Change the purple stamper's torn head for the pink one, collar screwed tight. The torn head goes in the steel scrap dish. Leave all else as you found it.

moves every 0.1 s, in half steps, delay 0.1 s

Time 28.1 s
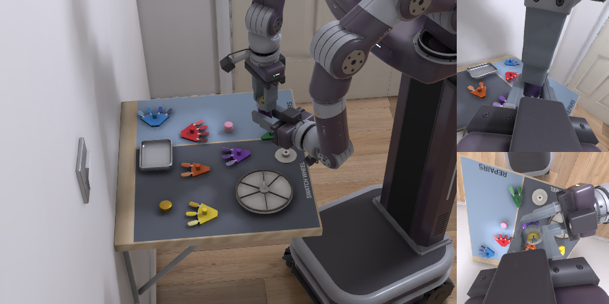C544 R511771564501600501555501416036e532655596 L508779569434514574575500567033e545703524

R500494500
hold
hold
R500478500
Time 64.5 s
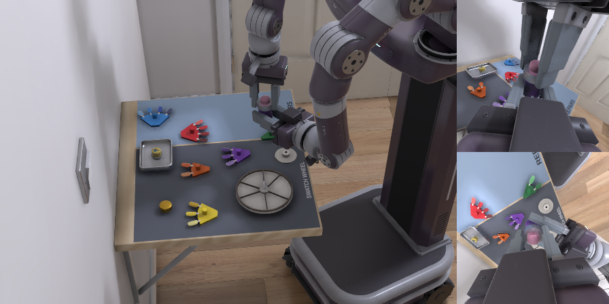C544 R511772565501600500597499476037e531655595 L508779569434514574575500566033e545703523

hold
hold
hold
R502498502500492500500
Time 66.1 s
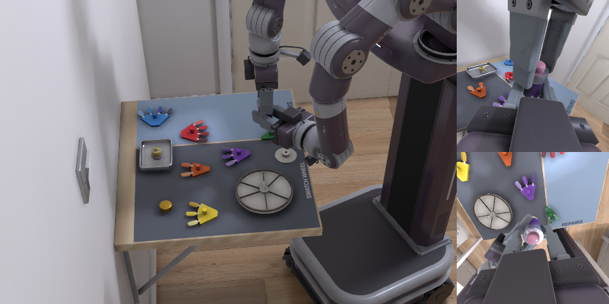C544 R511772565501600500483500598048e531655595 L508779569434514574575500567033e545703524

R502498502500396498500
R502498502498396500500
R502498502498396500500
R502500502498396500500
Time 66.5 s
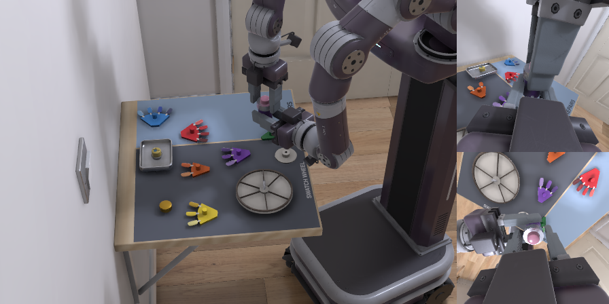C544 R511772565501600500418501557048e531655595 L508779569434514574575500567033e545703524

R500500502498396500500
R500498502500396500500
R502498500500396500500
R502498500498404500500
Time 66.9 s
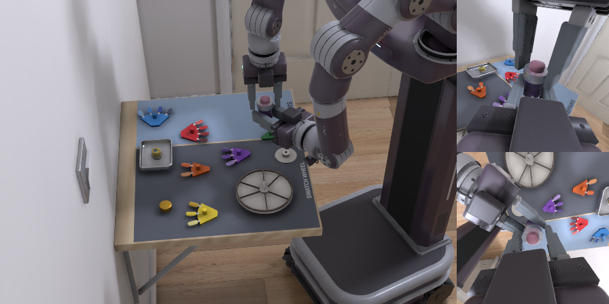C544 R511772565501600501402501483048e531655595 L508779569434514574575500567033e545703524

R502498502498440500500
hold
hold
R502498502500500502500
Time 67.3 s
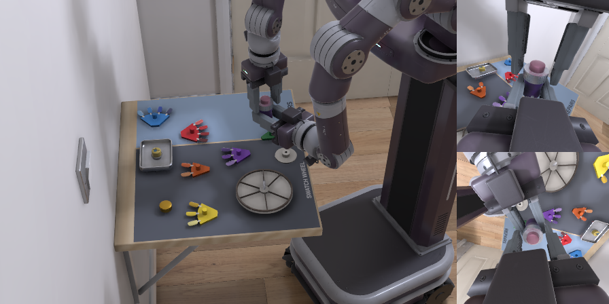C544 R511772565501600500414501448048e531655595 L508779569434514574575500567033e545703524

hold
R502498500500500500500
hold
hold
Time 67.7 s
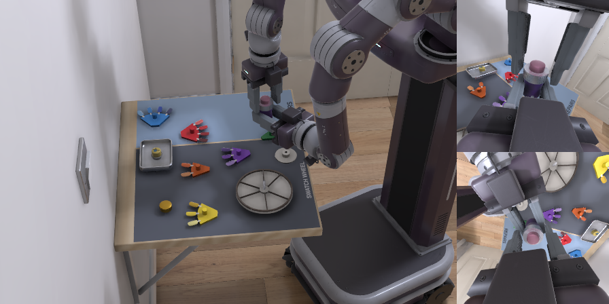C544 R511772564501600500414501448048e531655595 L508779569434514574575500567033e545703524

R502500502500500500460
R502500502500500500460
R502498502500500500460
R502498502500500500490
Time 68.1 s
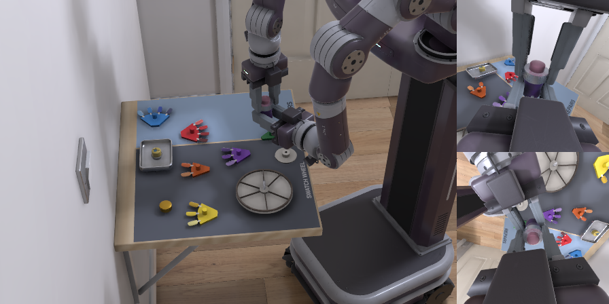C544 R511772565501600500414501448037e531655595 L508779569434514574575500567033e545703524

R502498502500508500490
R502498502500544500490
R502498502500582500500
R502498502502600500500
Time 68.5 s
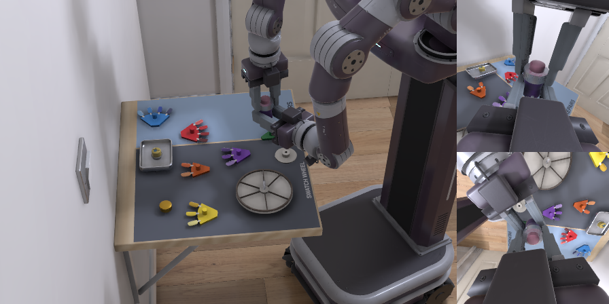C544 R511772565501600500405501469037e531655595 L508779569434514574575500566033e545703524

R502498502502604500500
R502498502502604500500
R502498502500604500500
R502498502500604500500
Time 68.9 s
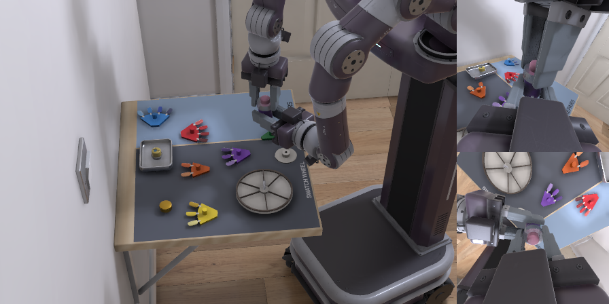C544 R511772565501600501410501545037e531655595 L508779569434514574575500566033e545703524

R502498502500604500500
R502498502502604500500
R502498500502604500500
R502498500500604500500
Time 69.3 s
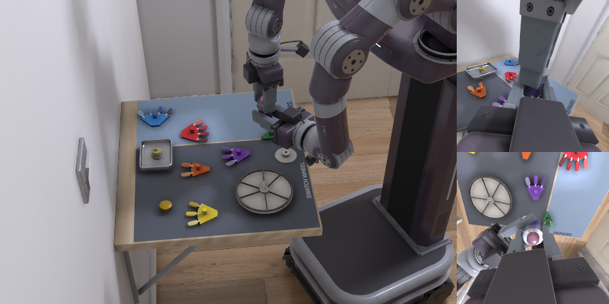C544 R511772565501600501468499595037e531655595 L508779569434514574575500566033e545703524

R502498500500604500500
R502498502500604500500
R502498502500604500500
R502498500500606500500
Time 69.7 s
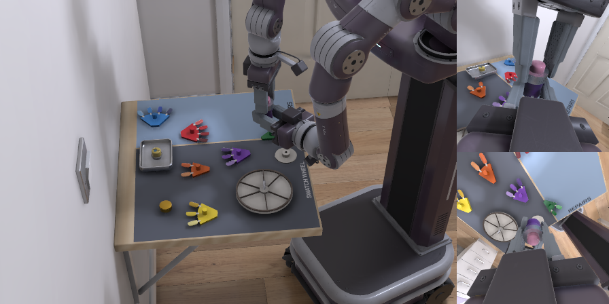C544 R511772565501600501544499590037e531655595 L508779569435514574575500566033e545703523

R502498500500606500500
R502498500500606502490
R502498502502606500490
R502498502502608500490
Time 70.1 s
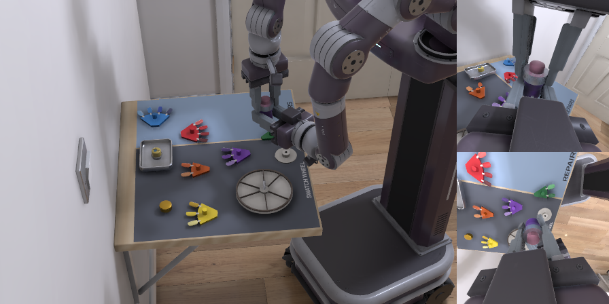C544 R512772564501600500594499533036e531655595 L508779569436514575576500565034e545703523

R500498502502600502490
R500496502500564502500
R502494502500526500490
R502494502500508500490
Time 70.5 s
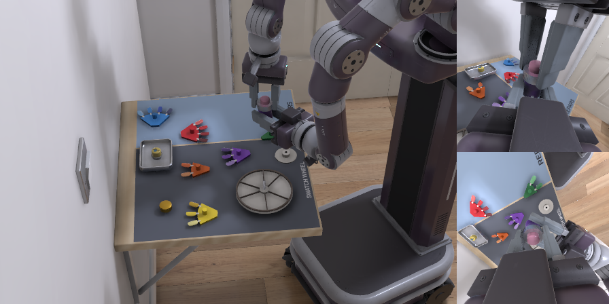C544 R511772565501600500597499478038e531655595 L508779569435514575576500566033e545702523

R500494500500502500490
hold
hold
R502496502
hold
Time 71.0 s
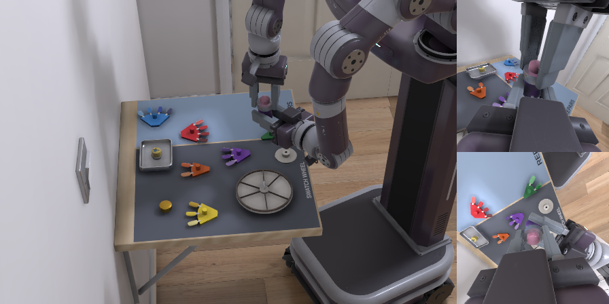C544 R511772565501600501597499477037e531655595 L508779569435514574575500566033e545702523

hold
L502500502500498500537
hold
L502500500
R502498502
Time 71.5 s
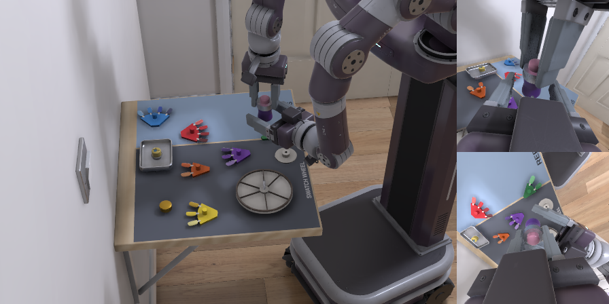C544 R511771565501600501597499476037e531655595 L508779569434514574575500566070e545703524

L507498495
L518494484
R501500513500490500500 L532492468
R498500534500470500500 L540490458
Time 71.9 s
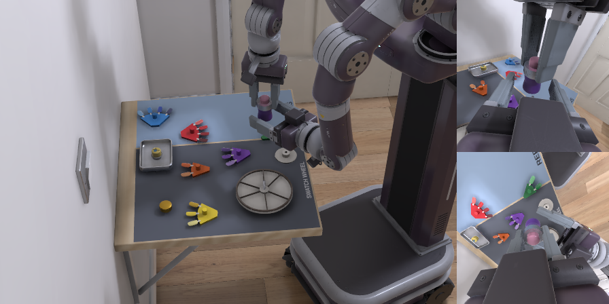C544 R511771565501600501597499477037e531655595 L511778566434514574574500567070e546702521

R496504552498446500500 L540490458
R493508566498426500500 L534492467
R493510568500416500500 L523494481
R493514566500410500500
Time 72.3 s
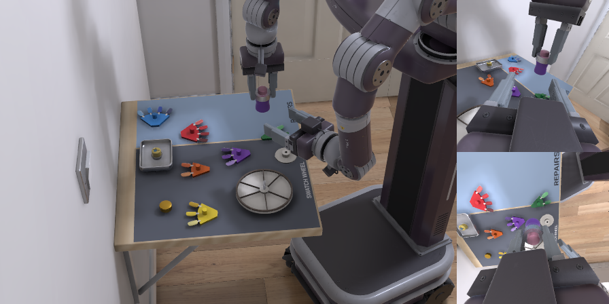C544 R510773576501600500598499521037e529653600 L519777557434514574574500567070e554701511

R495516560500408500500 L502498500
R494518556500408500500
R496522554500408500500
R494526552500408500500
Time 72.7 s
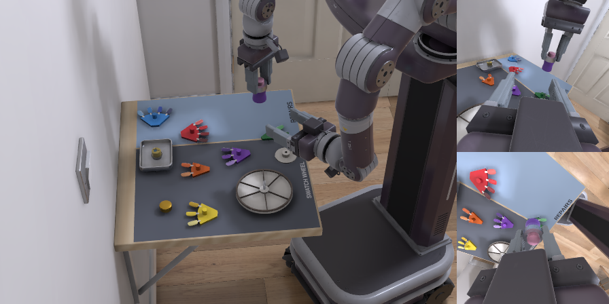C544 R508777589501600500562499579037e525654605 L519777557434514574575500567070e555701510

R496530552500406500500
R497536549500406500500
R496544544500408502500
R498554538500408502500
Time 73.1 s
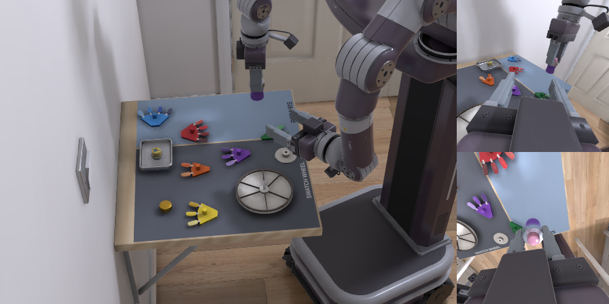C544 R507785599501600500497500600037e520658609 L519777557434514574575500567070e555701510

R498560528500420500500
R499562514498442500500
R501554506498466500500
R502538500
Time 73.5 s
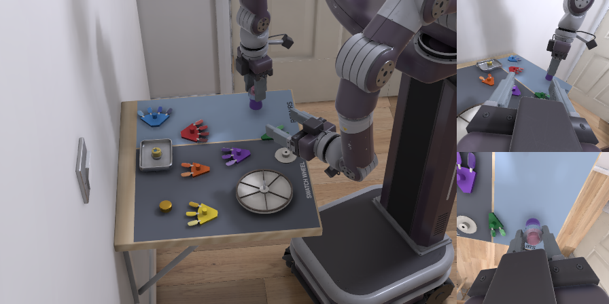C544 R507798604502600501448500585037e512670608 L519777557434514574575500567070e555701510

R502520500500496502500
Re529512517
Re523506515
R502498500
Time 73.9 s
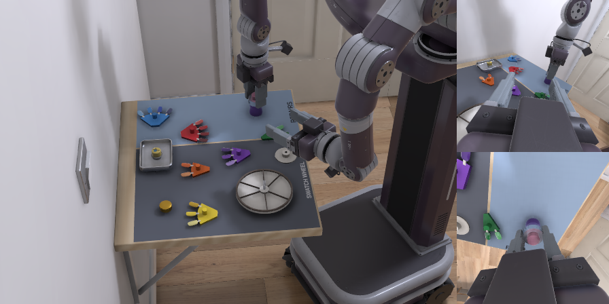C544 R506802604501600500444500583037e512675608 L519777557434514574575500567070e555701510

Re509504506
Re510504508
Re507502506
Re505502505
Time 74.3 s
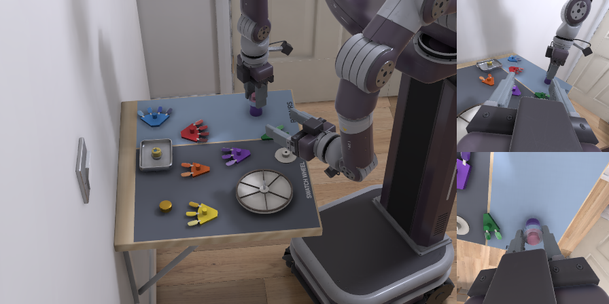C544 R507802604501600501444500583037e513676609 L519777557434514574575500567070e555701510

Re481498492
hold
R502500502500500500523
hold
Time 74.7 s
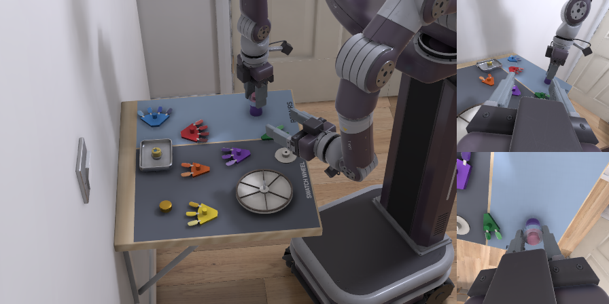C544 R507802604501600500444500583037e512675608 L519777557434514574575500567070e555701510

hold
hold
R502488500
R500470500
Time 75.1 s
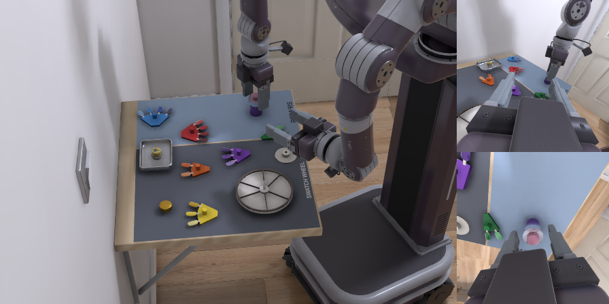C544 R507802604501600500444500583060e512675609 L519777557434514574575500567070e555701510

R500454500497500503500
R500442500494500509500
R500432502488500516500
R502426502484500525500
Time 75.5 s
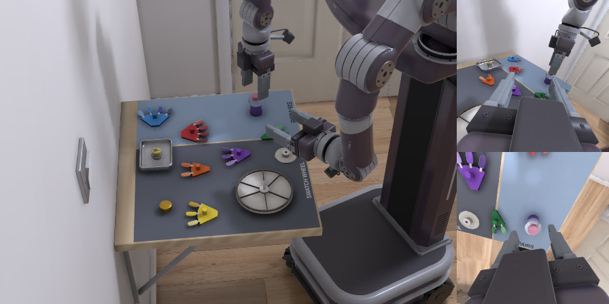C544 R506791604496600497444500583060e515667611 L519777557434514574575500567070e555701510

R505430503484500525500
R509442506487500520500
R509462506491500512500
R505484505
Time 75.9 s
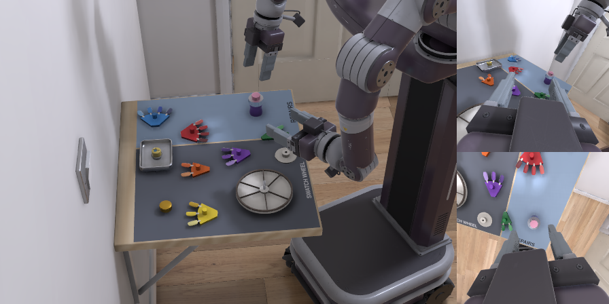C544 R507778605480597486444500583060e525654617 L519777557434514574575500567070e555701510

R502496502
hold
hold
hold
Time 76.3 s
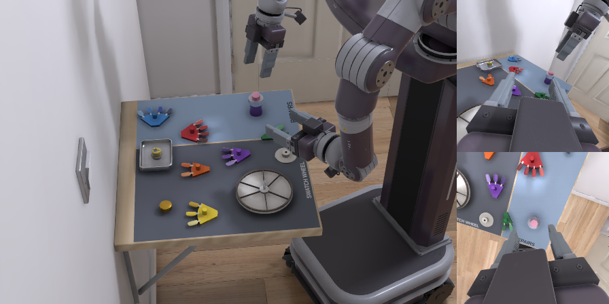C544 R507777605479597486444500583060e527652618 L519777557434514574575500567070e555701510

hold
hold
hold
hold
hold
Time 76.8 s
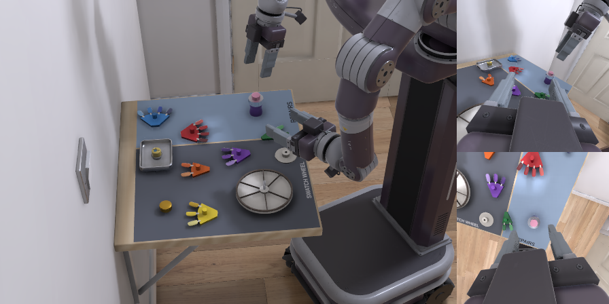C544 R507777605479597486444500583060e527652618 L519777557434514574575500567070e555701510

hold
hold
hold
hold
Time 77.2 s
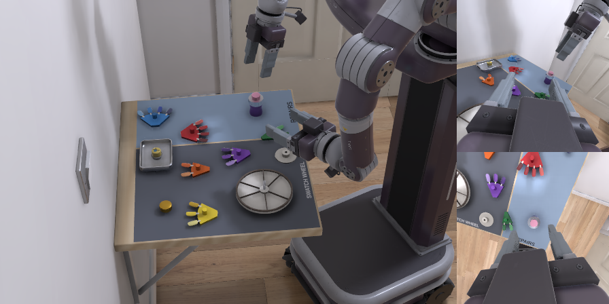C544 R507777605479597486444500583060e527652618 L519777557434514574575500567070e555701510

done
